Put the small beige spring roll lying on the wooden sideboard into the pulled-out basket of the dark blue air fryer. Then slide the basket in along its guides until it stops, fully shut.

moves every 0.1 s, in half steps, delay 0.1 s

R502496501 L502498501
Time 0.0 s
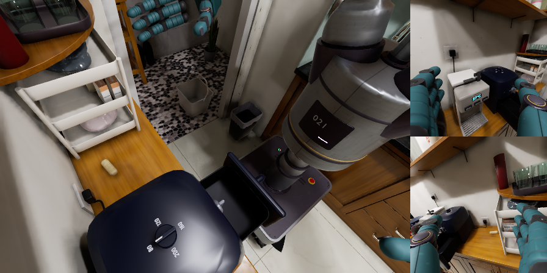C555 R480579399448507415419529552201t500381732i537616735m500616735r463616735e549464485 L582577227400507494494499600202t500620732i537383734m500383734r463383734e686462247

R508506490508498503500t500506500i500494500m500494500r500494500
R516522472517496506500t500511500i500489500m500489500r500489500 L502496501
R522536455527492507500t500511500i500489500m500489500r500489500
R528544444535490508500t500509499i500489499m500489499r500489499
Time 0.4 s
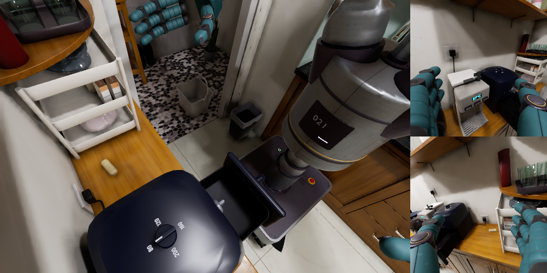C555 R483585392451517414416518551184t500392732i537604735m500604735r463604735e548463483 L582577227400507494494499600202t500620732i537383734m500383734r463383734e686461248

R533552435541486510500t500507499i500489499m500489499r500489499
R537562426547480510500t500506500i500489500m500489500r500489500
R539568420549476511500t500506500i500488500m500488500r500488500
R539568418550472509500t500507500i500487500m500487500r500487500
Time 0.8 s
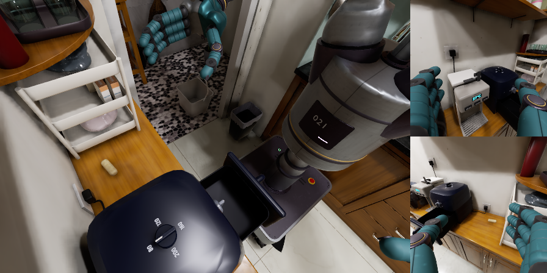C555 R491600376461539417409494540161t500400732i537590734m500590734r463590734e545460474 L582577227400507494494499600202t500620732i537383734m500383734r463383734e686461248

R541568419548470508500t500508500i500488500m500488500r500488500
R539566420548468508500t500509499i500488500m500488500r500488500
R531566424546466508500t500510499i500487500m500487500r500487500e468496440
R517562428542468508500t500510499i500488500m500488500r500488500
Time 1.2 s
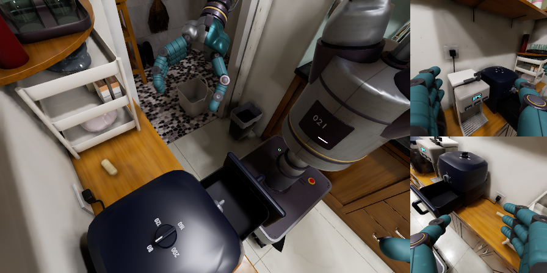C555 R498617359476562425403478513134t500411732i537574734m500574734r463574734e538459463 L582577227400507493493499600202t500620732i537383734m500383734r463383734e686461248

R499556436537470509500t500511500i500488500m500488500r500488500
R483548445535472508500t500511500i500488500m500488500r500488500
R463542455533476509500t500512500i500488500m500488500r500488500
R445536464528480512500t500512500i500488500m500488500r500488500
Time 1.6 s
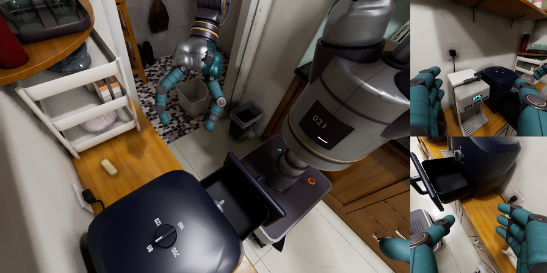C555 R494627349485575436405472490111t500421732i537561734m500561734r463561734e529462451 L582577227400507493493499600202t500620732i537383734m500383734r463383734e686461248

R441526475523484512500t500512500i500488500m500488500r500488500e469522462
R446516485518490510500t500512500i500488500m500488500r500488500
R454510492514492509500t500512500i500488500m500488500r500488500
R456510493512494508500t500512500i500488500m500488500r500488500e484506456
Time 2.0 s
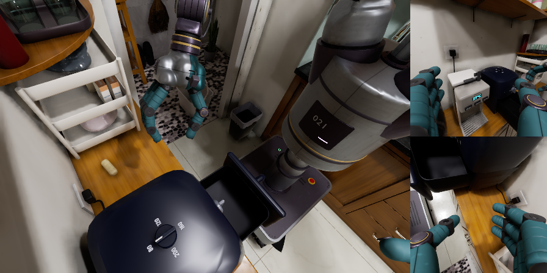C555 R483634344486583446409467474079t500437732i537545734m500545734r463545734e523468447 L582577227400507494494499600202t500620732i537383734m500383734r463383734e686461248

R454510492511494506500t500512500i500495500m500495500r500495500e491488418
R458506487511492506500t500512500i500495500m500495500r500495500e494482402
R457508489513492507500t500512500e495488407 L502498501
R460510488514494507500t500512500e494494415
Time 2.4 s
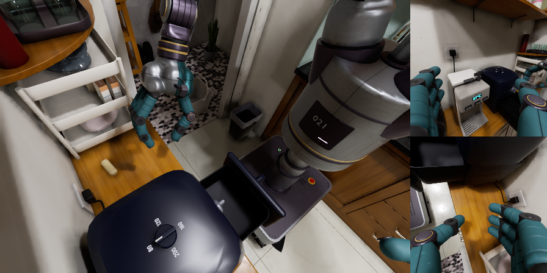C555 R475637342486585450412466467061t500449732i537539734m500539734r463539734e522465429 L582577227400507494493499600202t500620732i537383734m500383734r463383734e686461248

R459514490514494507500t500502500
R452516485516490510500t500510498i500494499m500494499r500494499e496506403
R445522483518488510500t500503500i500500501m500500501r500500501e495514394
R435526479522486510500t500504500i500501500m500501500r500501500e497524382
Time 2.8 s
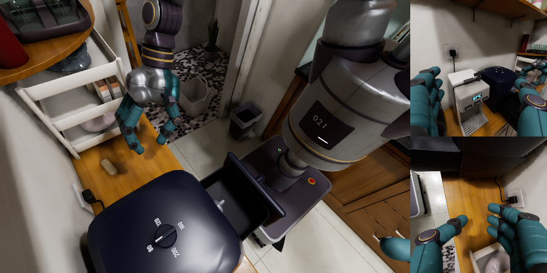C555 R463642339485590459417466455049t500458731i537536735m500536735r463536735e521466410 L582577227400507493493499600202t500620732i537383734m500383734r463383734e686461248

R428530477524484511500t500505499i500499499m500499499r500499499e498534368
R421532477526482509500t500502501i500501500m500501500r500501500e505544353
R420532474526480511500e507554354
R426530476526482511500t500499501e509562367
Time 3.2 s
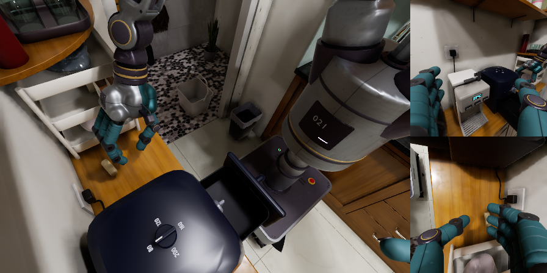C555 R448648335487595471426471440048t500460732i537537734m500537734r463537734e521475384 L582577227400507493493499600202t500620732i537383734m500383734r463383734e686461248

R435528479522484510500e509562391
R446524485518488509500
R453522488516490508500 L501496504
R469514491511494506500
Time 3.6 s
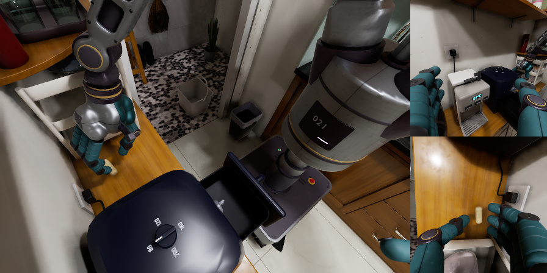C555 R435654331486597483434478428049t500460732i537537735m500537735r463537735e522487366 L582577227400507493493499600202t500620732i537383734m500383734r463383734e686461248

hold
R498500506501500504500
hold
L501496503
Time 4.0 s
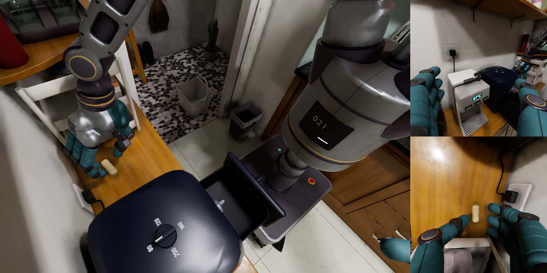C555 R433655330485598485436478427049t500460732i537537735m500537735r463537735e522489363 L582577227400507494494499600202t500620732i537383734m500383734r463383734e686461248

R501498503
R501498503
R501496504
R502496507
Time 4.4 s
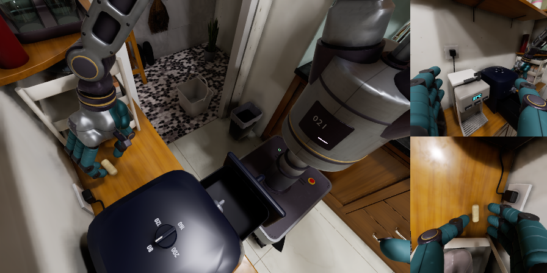C555 R433655330484598485435478427049t500460732i537537735m500537735r463537735e522489364 L582577227400507494494499600202t500620732i537383734m500383734r463383734e686461248

hold
hold
hold
R497510503501500498500t500501500i500499500m500499500r500499500
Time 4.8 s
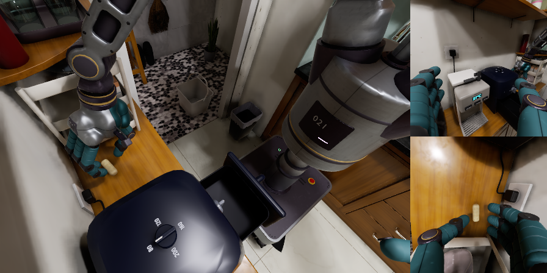C555 R433655331484598484435478427049t500460732i537537735m500537735r463537735e522488364 L582577227400507494494499600202t500620732i537383734m500383734r463383734e686461248

R492522506501500496500i500499500m500499500r500499500
R489536507504502495500t500503500i500498500m500498500r500498500
R489540507504502495500i500498500m500498500r500498500
R492542504503502497500i500499500m500499500r500499500
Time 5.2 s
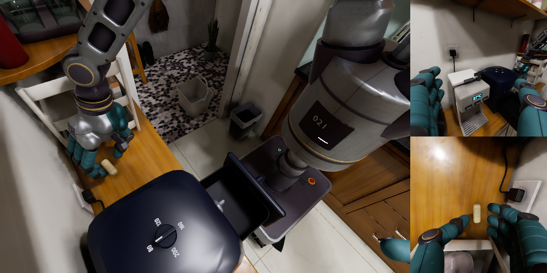C555 R431662332488598487434483427045t500462732i537536735m500536735r463536735e520497361 L582577227400507494494499600202t500620732i537383734m500383734r463383734e686461248

R494538506501500498500t500505498i500497499m500497499r500497499
R496534505500500500500t500501500i500499500m500499500r500499500
R497528503t500503499i500498500m500498500r500498500
R502522501t500499500i500501500m500501500r500501500
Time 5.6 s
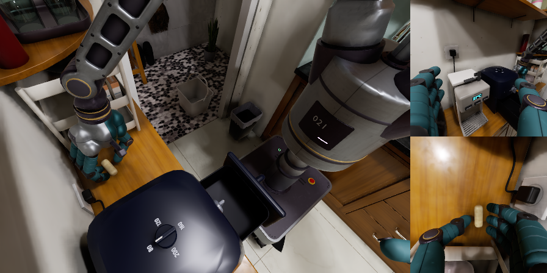C555 R430670332490599489434485427041t500464731i537534734m500534734r463534734e517505361 L582577227400507494494499600202t500620732i537383734m500383734r463383734e686461248

R501516503t500502500i500499500m500499500r500499500
R501508503t500500501i500498500m500498500r500498500
R501504503500500500500t500502501i500496500m500496500r500496500
Rt500503501i500496500m500496500r500496500
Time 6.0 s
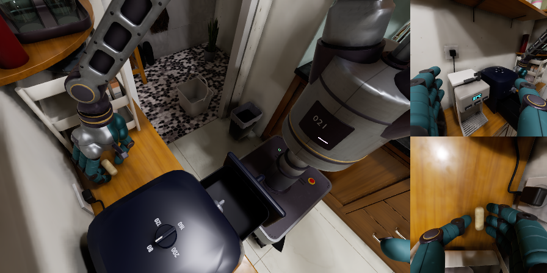C555 R430672332489599489434485427038t500466731i537532734m500532734r463532734e517506360 L582577227400507494494499600202t500620732i537383734m500383734r463383734e686461248

Ri500496500m500496500r500496500
Rt500504500i500496500m500496500r500496500
R499506502497500501500t500504500i500496500m500496500r500496500
Rt500504500i500496500m500496500r500496500
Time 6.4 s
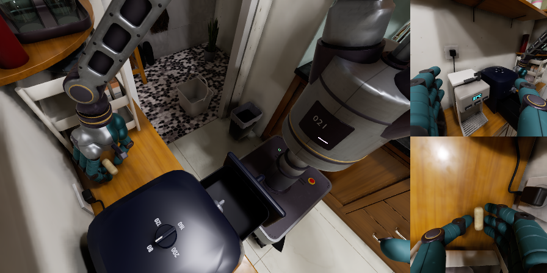C555 R430672332490599489433485427028t500470731i537527734m500527734r463527734e517507360 L582577227400507494494499600202t500620732i537383734m500383734r463383734e686461248

Ri500496500m500496500r500496500
R502504501t500503500i500496500m500496500r500496500
Rt500498501i500496500m500496500r500496500
Rt500500501i500501500m500501500r500501500
R502502501t500503499i500499499m500499499r500499499
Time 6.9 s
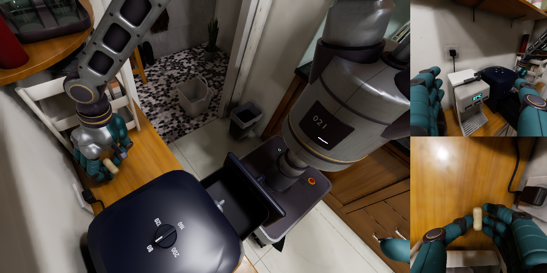C555 R430672332490599489433485427024t500471731i537523735m500523735r463523735e517507360 L582577227400507494494499600202t500620732i537383734m500383734r463383734e686461248

R501500503t500507498i500498499m500498499r500498499
Rt500507498i500496499m500496499r500496499
Rt500507498
Ri500496499m500496499r500496499
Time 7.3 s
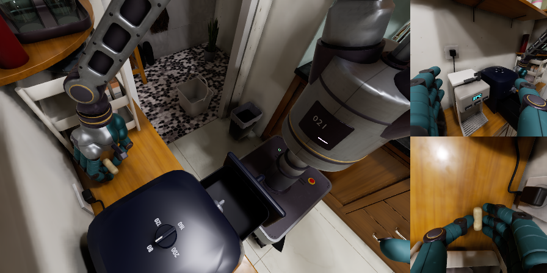C555 R430672332490599489434485427021t500473731i537523734m500523734r463523734e517506361 L582577227400507494494499600202t500620732i537383734m500383734r463383734e686461248

hold
Rt500506498
hold
R501496503t500506498
R503482503500496500500m500497499
R507466505499492502500i500497499r500497499
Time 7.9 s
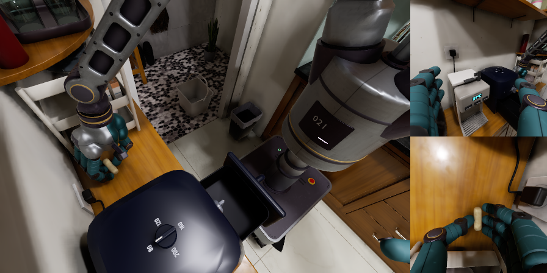C555 R431671332490599488434484426019t500474731i537522734m500522734r463522734e517505361 L582577227400507494494499600202t500620732i537383734m500383734r463383734e686461248

R511446506501486503500e513464498
R522436510503480503500
R538430507504472506500
R554430508506464506500
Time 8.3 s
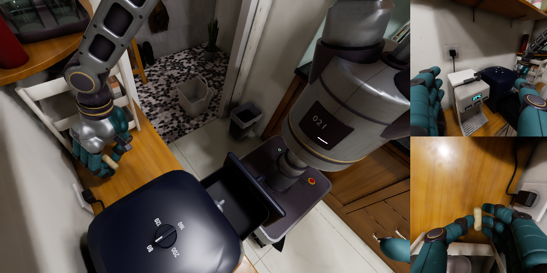C555 R434661333488599488444483419019t500474731i537522734m500522734r463522734e521492363 L582577227400507494494499600202t500620732i537383734m500383734r463383734e686461248

R571430508507456509500
R582430508509452512500
R590432508511450512500
R592432509513450511500
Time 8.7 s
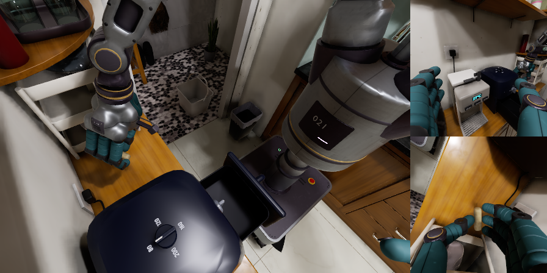C555 R449647335482598487474483405019t500474731i537522734m500522734r463522734e531470369 L582577227400507494494499600202t500620732i537383734m500383734r463383734e686462247

R593432507516450510500
R591432507516448510500
R590432508516448510500
R590432510518450510500
